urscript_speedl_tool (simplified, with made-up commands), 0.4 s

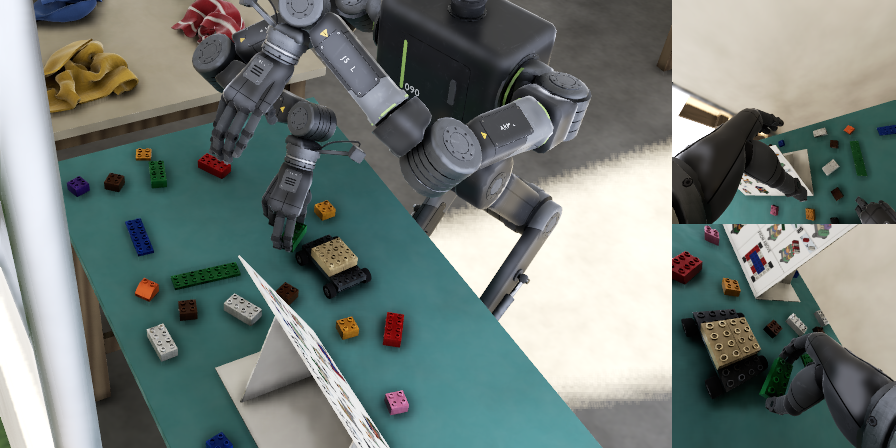R 19 1289 1315, 0 100 0, -38 0 -92, 58, tips 15 5 125, 24 79 125, 7 78 125, -10 40 60, -21 40 54. L -66 943 1181, 1 100 0, 68 0 73, 96, tips 15 12 123, 21 -106 124, 4 -106 125, -13 -107 122, -28 -104 102. Base. Camera 1341, 6 69 72, 100 -8 0

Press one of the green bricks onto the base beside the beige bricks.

right: speedl(in_tool([0.072, -0.028, -0.056, 0.01, 0.02, 0.79]), a=5)
right: rq_move(141)
right: set_thumb([0.000, 0.000, 0.000])
right: set_index([0.000, 0.000, 0.000])
right: set_middle([0.000, 0.000, 0.000])
right: set_ring([0.000, 0.002, -0.004])
right: set_little([-0.001, 0.004, -0.006])
left: speedl(in_tool([-0.002, 0.000, 0.000, 0.00, 0.00, 0.00]), a=5)
left: rq_move(0)
left: set_thumb([0.000, 0.000, 0.000])
left: set_index([0.000, 0.000, 0.000])
left: set_middle([0.000, 0.000, 0.000])
left: set_ring([0.000, 0.000, 0.000])
left: set_little([0.000, 0.000, 0.000])
set_base([0.000, 0.000, 0.000])
